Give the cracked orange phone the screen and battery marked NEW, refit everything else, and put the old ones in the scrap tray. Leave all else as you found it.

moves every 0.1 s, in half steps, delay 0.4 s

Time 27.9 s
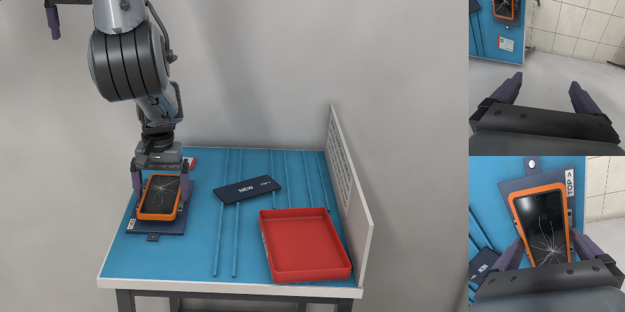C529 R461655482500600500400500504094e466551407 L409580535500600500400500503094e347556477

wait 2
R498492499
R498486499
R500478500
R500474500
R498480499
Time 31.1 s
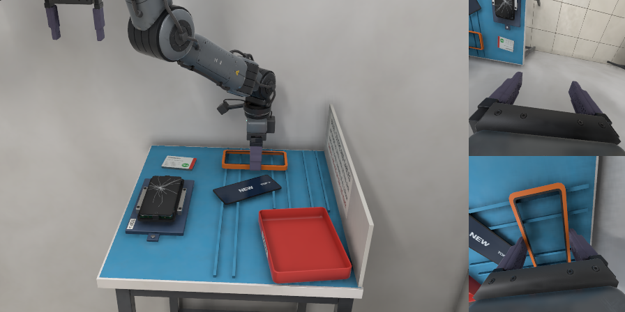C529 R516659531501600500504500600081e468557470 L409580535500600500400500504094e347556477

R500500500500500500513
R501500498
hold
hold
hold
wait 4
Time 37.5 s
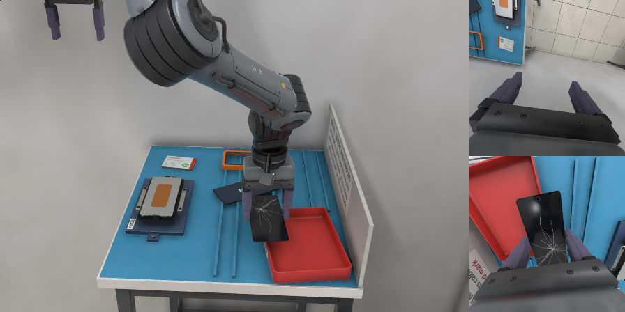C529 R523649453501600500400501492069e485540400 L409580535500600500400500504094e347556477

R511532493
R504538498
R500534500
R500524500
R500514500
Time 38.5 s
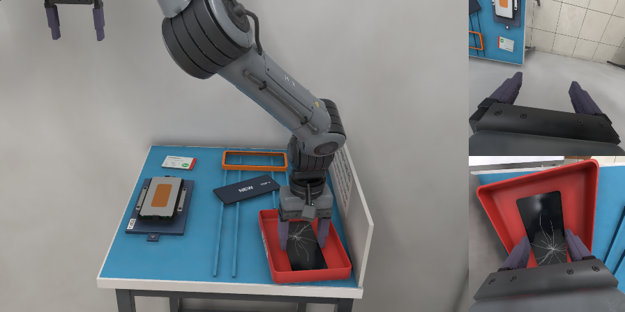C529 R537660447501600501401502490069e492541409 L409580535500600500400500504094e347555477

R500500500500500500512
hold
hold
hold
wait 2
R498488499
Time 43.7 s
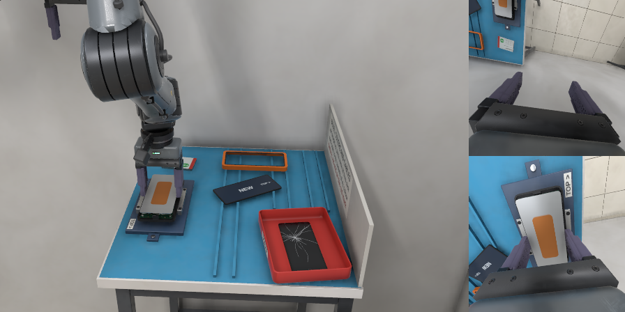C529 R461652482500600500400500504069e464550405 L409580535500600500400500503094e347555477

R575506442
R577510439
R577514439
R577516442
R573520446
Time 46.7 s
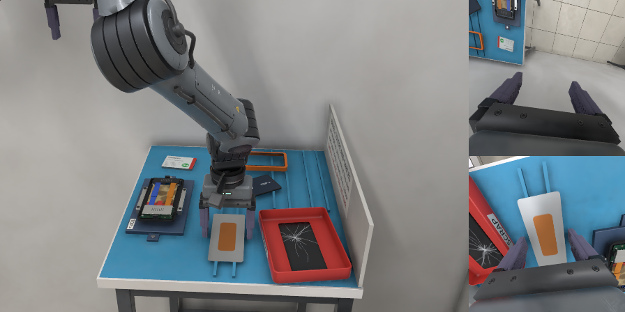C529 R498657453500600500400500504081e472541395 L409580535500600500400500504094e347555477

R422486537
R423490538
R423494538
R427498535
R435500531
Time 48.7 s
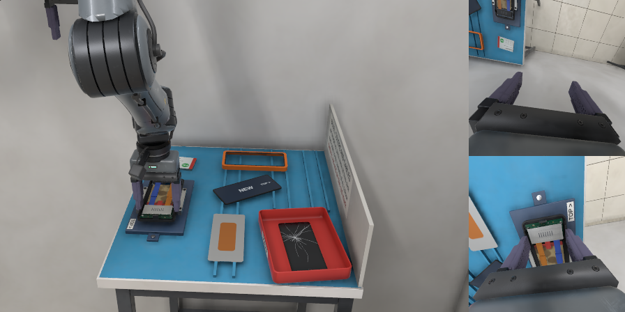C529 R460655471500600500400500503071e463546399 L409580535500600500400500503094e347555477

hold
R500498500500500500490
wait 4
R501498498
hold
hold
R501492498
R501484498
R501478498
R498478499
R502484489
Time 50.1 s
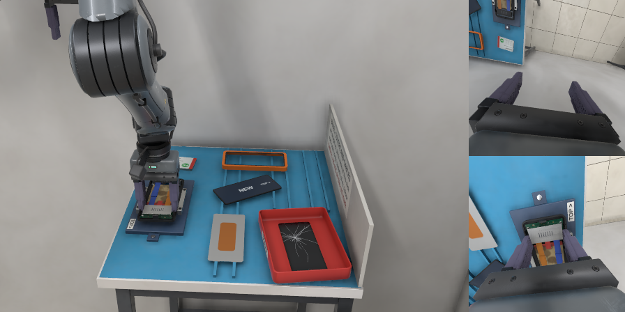C529 R460655471500600500400500503061e463546399 L409580535500600500400500503094e347555477

R506494475
R510502452
R514506431
R517512419
R517516419
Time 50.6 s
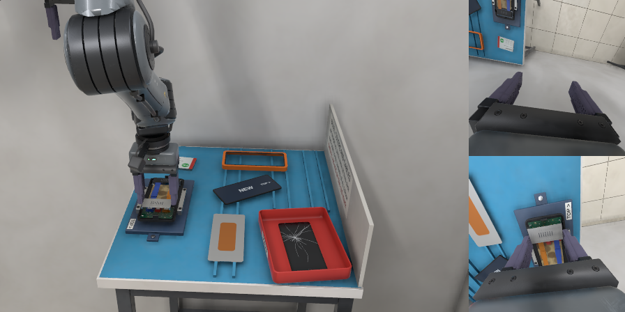C529 R461650470500600500400500503061e463544396 L409580535500600500400500503094e347555477

R516518423
R514520431
R510524450
R506524471
R503524488
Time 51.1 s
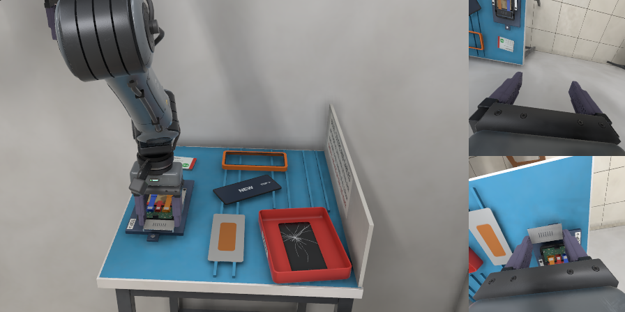C529 R464652451500600500400500503061e465535386 L409580535500600500400500504094e347555477

R500522496
R500516500
R499508502
R499504502
hold
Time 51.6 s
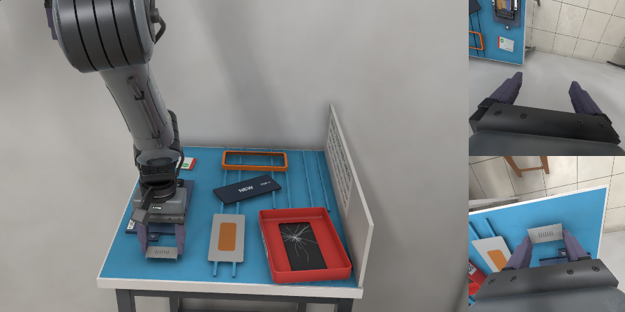C529 R467659439500600500400500503061e466533385 L409580535500600500400500503094e347555477

hold
hold
hold
hold
R500502500
hold
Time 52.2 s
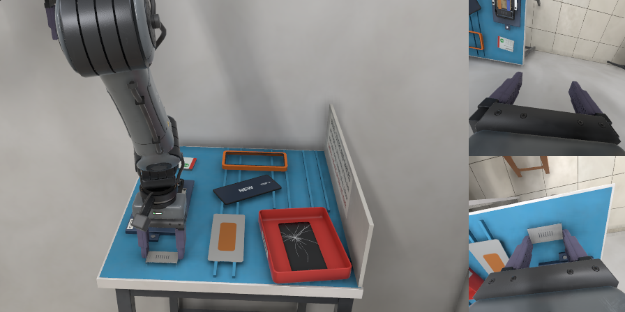C529 R467661440500600500400500503061e466534385 L409580535500600500400500504094e347555477

hold
R500502500500500500510
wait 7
R498486499
R499474502
R500470512
R499472532
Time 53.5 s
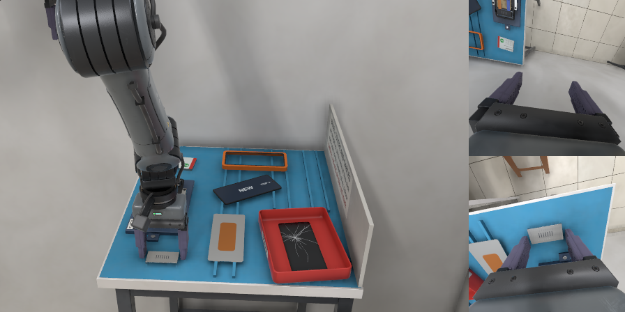C529 R467661440500600500400500503071e466534386 L409580535500600500400500503094e347555477

R495472562
R493474589
R492480603
R492484605
R491488607
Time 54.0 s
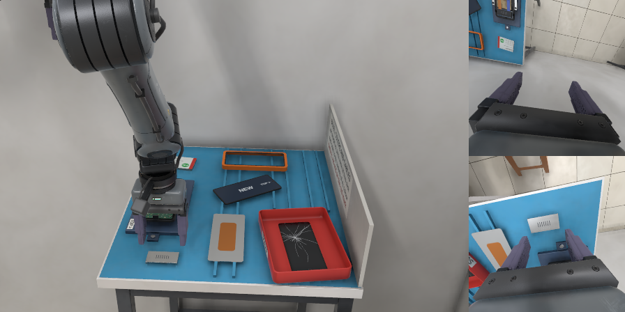C529 R466654447500600500400500503071e466533385 L409580535500600500400500504094e347555477

R492494605
R492496605
R492498603
R492500598
R492502586
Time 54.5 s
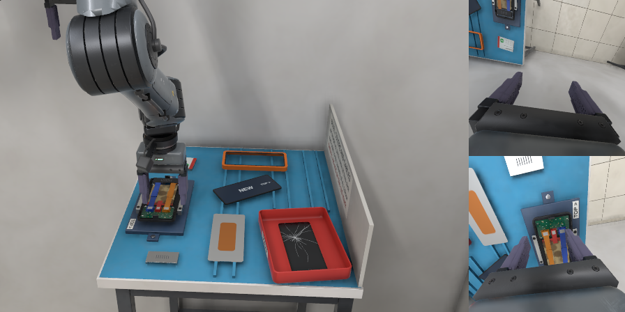C529 R464650473500600500400500503071e464544396 L409580535500600500400500504094e347555477

R495506562
R497508536
R500512516
R500516504
R500516500
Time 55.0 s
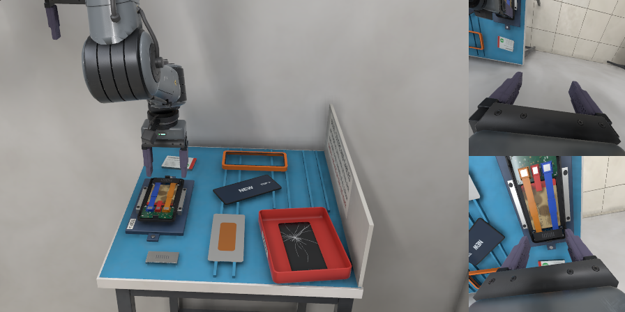C529 R462650501500600500400500503071e461557419 L409580535500600500400500503094e347555477

R501512498
R500508500
R500506500
R500504500
hold
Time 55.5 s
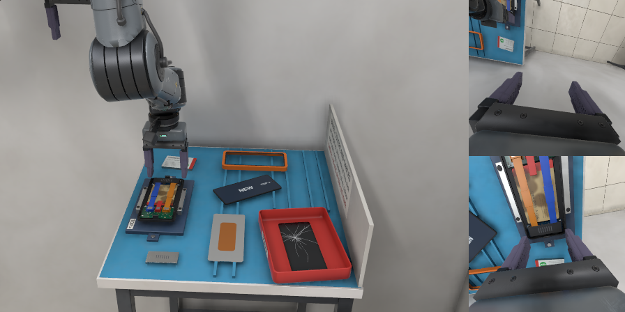C529 R462654503500600500400500503071e462558423 L409580535500600500400500504094e347555477

hold
R500500500500502500482
hold
hold
hold
hold
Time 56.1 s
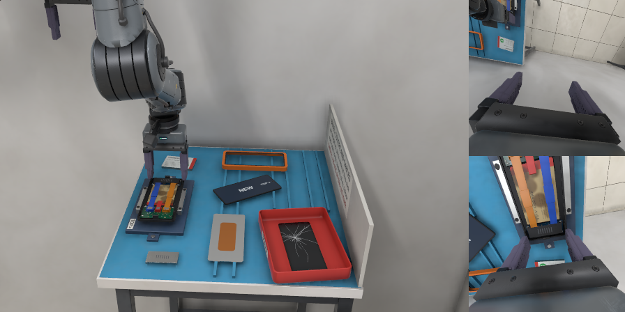C529 R461655503500600500400500503071e462558423 L409580535500600500400500503094e347555477

hold
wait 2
R501494498
R501488498
R501478498
R500478500
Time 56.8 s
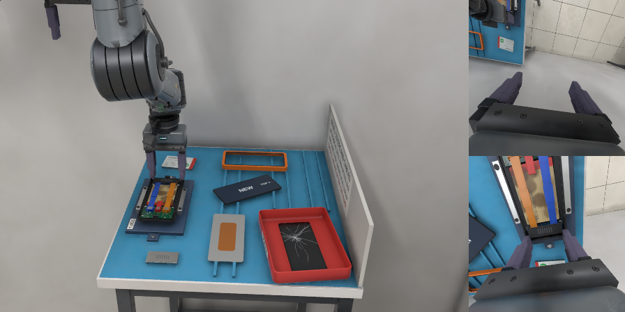C529 R461655503500600500400500504061e462558423 L409580535500600500400500504094e347555477

R508482507
R518488516
R537496532
R553504544
R558514547
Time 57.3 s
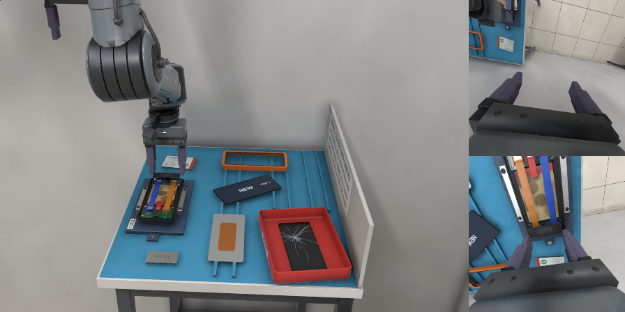C529 R462650503500600500400500504061e461557422 L409580535500600500400500503094e347555477

R552524541
R538530530
R524534519
R509534508
R503528502
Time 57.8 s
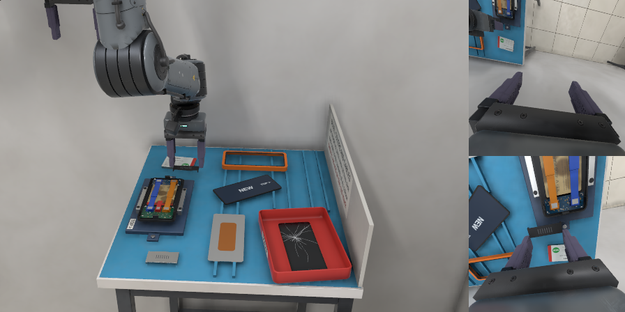C529 R475653514500600500400500504061e463560434 L409580535500600500400500504094e347555477

R500518500
R500510500
hold
hold
R498500499500500500510
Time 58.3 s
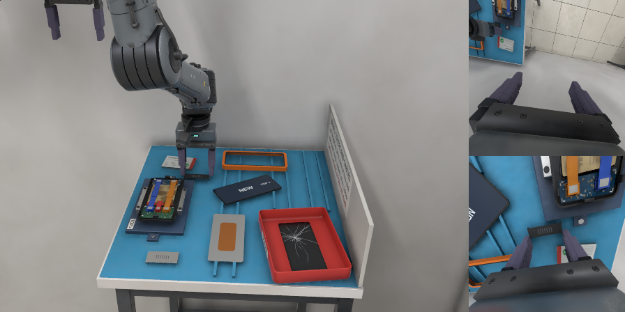C529 R478661516500600500400500504061e466560440 L409580535500600500400500504094e347555477

hold
hold
hold
hold
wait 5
R500488500
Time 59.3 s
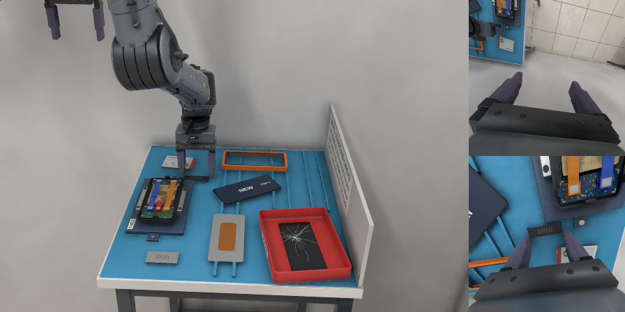C529 R478661516500600500400500504071e466560440 L409580535500600500400500503094e347555477

R498474499500500500460
R493468489500500500460
R483466474500500500460
R466468449
R450474428500500500460
R443482416499500502470
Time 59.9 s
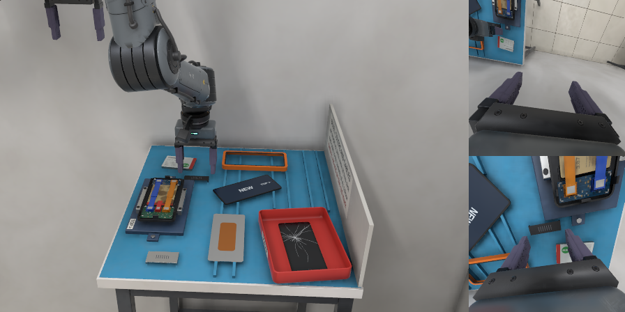C529 R478657516500600500400500504071e465560439 L409580535500600500400500503094e347555477

R441490415
R444498422
R452504429
R466508449
R479512469
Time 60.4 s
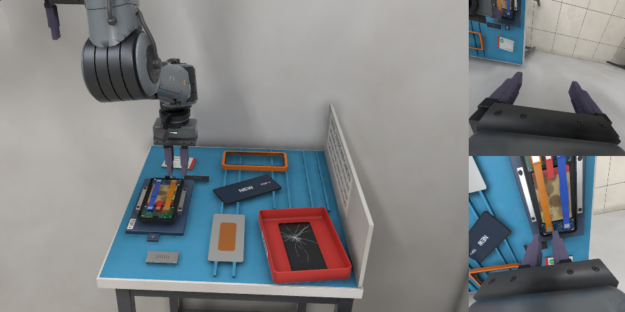C529 R465650496500600500400500504023e460555416 L409580535500600500400500504094e347555477

R491518488
R498520496
R499516502
R499508502
R500504500
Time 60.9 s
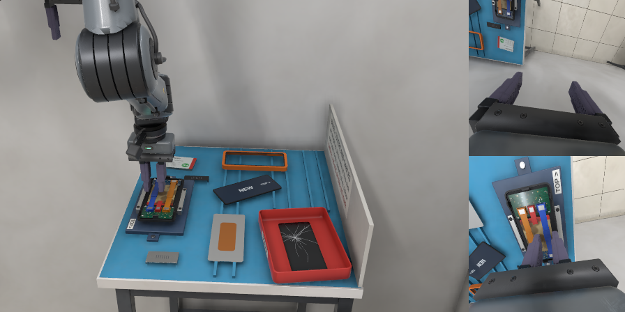C529 R456652484500600500400500504023e462551407 L409580535500600500400500503094e347555477

hold
hold
R500500500500498500485
hold
R500500500500500500500
hold
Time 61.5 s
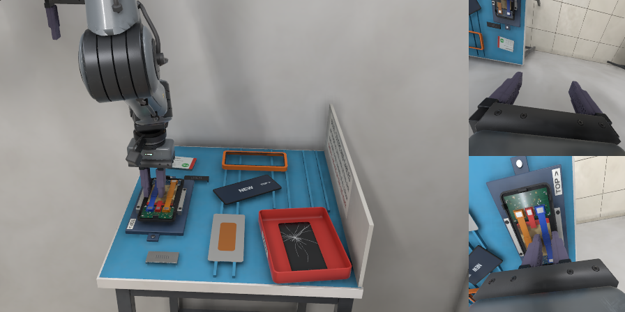C529 R456655484500600500400500504022e463551408 L409580535500600500400500504094e347555477

hold
hold
hold
hold
R500494500
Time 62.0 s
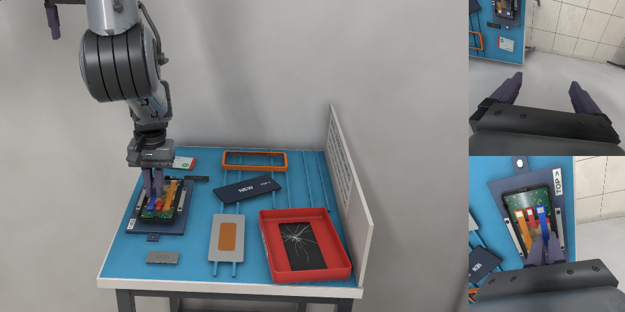C529 R456655484500600500400500503013e463551408 L409580535500600500400500504094e347555477

R500488500
R500480500
R501478498
R506480490
R515486476
R530492455
R542496439
R548500429
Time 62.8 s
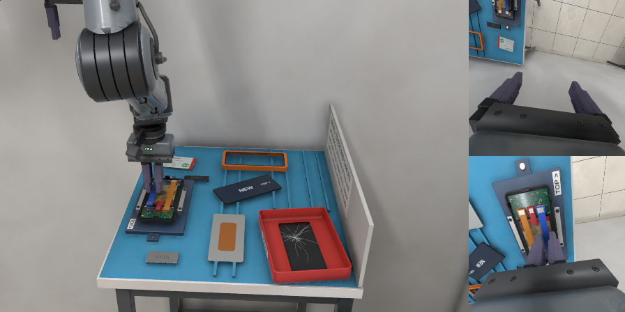C529 R456650483500600500400500503013e462550405 L409580535500600500400500503094e347555477

R550504425e514464457
R550508425e517466461
R550512425
R545522429
R540528438
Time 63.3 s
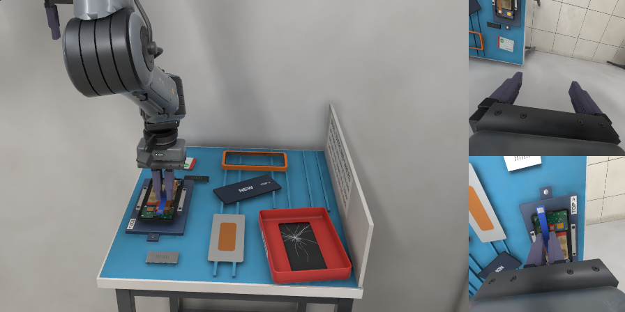C529 R466649468500600500400500504013e464542394 L409580535500600500400500504094e347555477

R530532458
R518534474
R506530490
R501524498
R500516500
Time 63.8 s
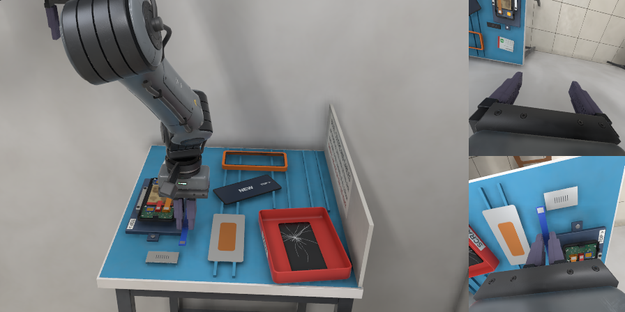C529 R479654449500600500400500503013e467536388 L409580535500600500400500503094e347556477

R500510500
hold
hold
R500502500500500500510
hold
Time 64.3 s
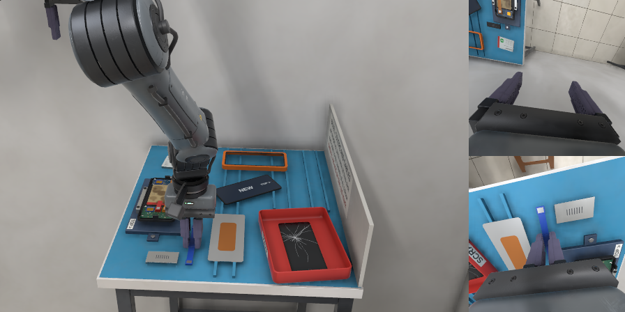C529 R481661447500600500400500504013e468538390 L409580535500600500400500504094e347556477

hold
hold
hold
hold
R500486500
R501472503
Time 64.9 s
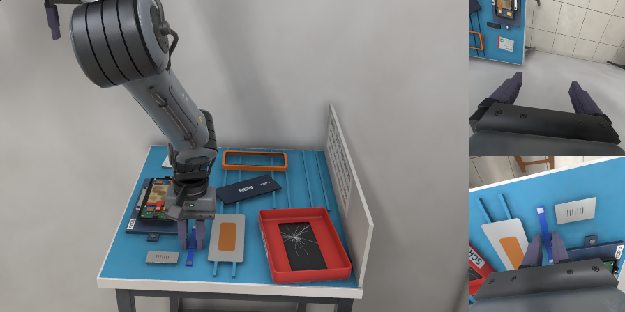C529 R481662447500600500400500504023e468539391 L409580535500600500400500503094e347556477

R495464511
R487460529
R475462557
R466468582
R459480594
R459490594
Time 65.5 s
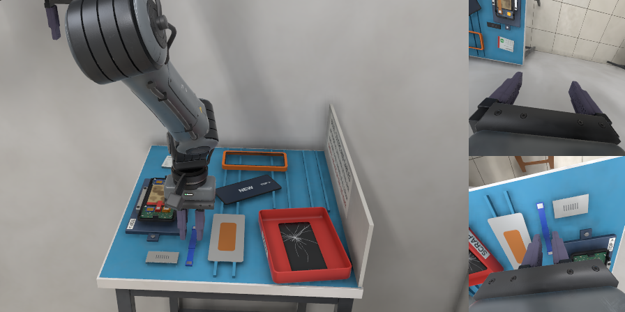C529 R479654450500600500400500503023e467536388 L409580535500600500400500504094e347556477

R462498589
R467504581
R476510558
R485516533
R494520513
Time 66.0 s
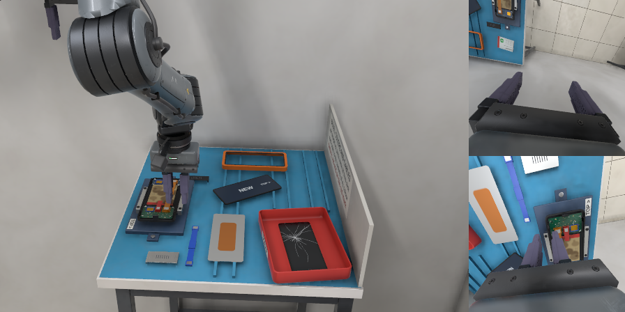C529 R469649475500600500400500504023e464546400 L409580535500600500400500503094e347556477

R500520504
R502516501
R501510498
hold
hold
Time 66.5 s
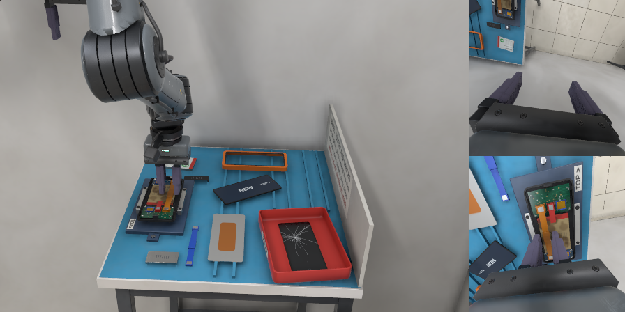C529 R465654484500600500400500504023e465551408 L409580535500600500400500504094e347556477

R500500500500500500485
hold
hold
hold
hold
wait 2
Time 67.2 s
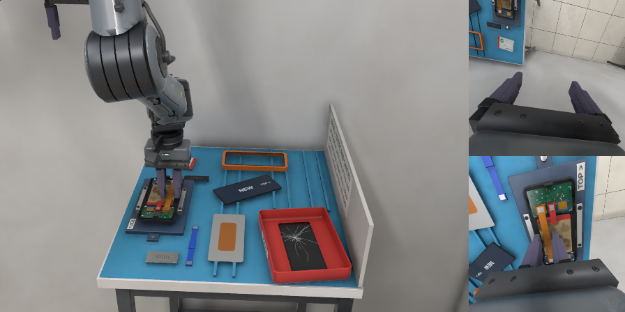C529 R465655484500600500400500503023e465551408 L409580535500600500400500503094e347556477

hold
R500494500
R500488500
R500478500
R503478499
R515482498
R532490498
R559506496
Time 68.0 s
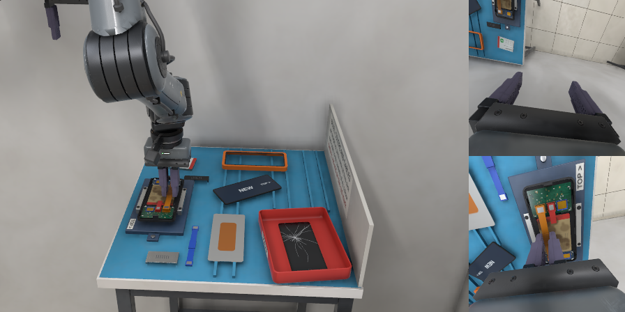C529 R465653483500600500400500504013e464551407 L409580535500600500400500504094e347556477

R579522497
R568536497
R542542497
R517538499
R507528500
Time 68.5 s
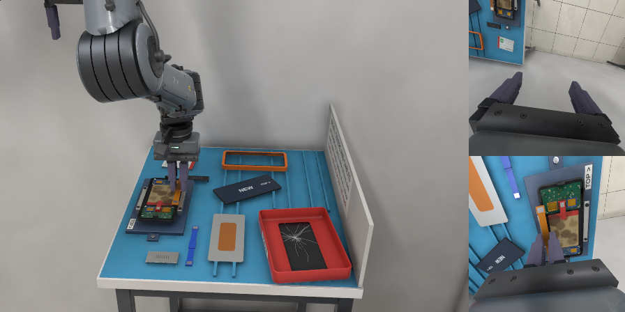C529 R475651483500600500400500503013e465551408 L409580535500600500400500503094e347556477

R502516501
R500508500
hold
hold
R500500500500500500510
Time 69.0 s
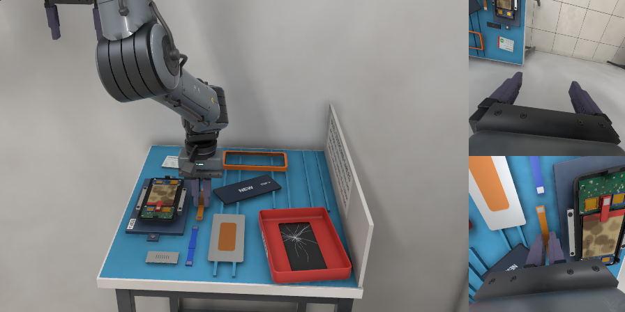C529 R483661482500600500400500504013e468553413 L409580535500600500400500504094e347556477

hold
hold
hold
hold
hold
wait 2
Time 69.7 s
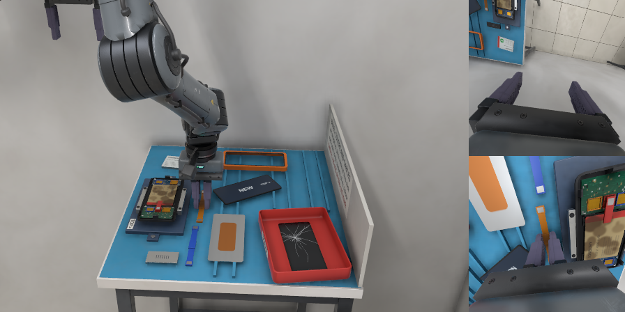C529 R483661482500600500400500504020e469553413 L409580535500600500400500503094e347556477

R498488499
R497472498500500500496
R488460493
R473454486
R448462471
R429474459
R421488457
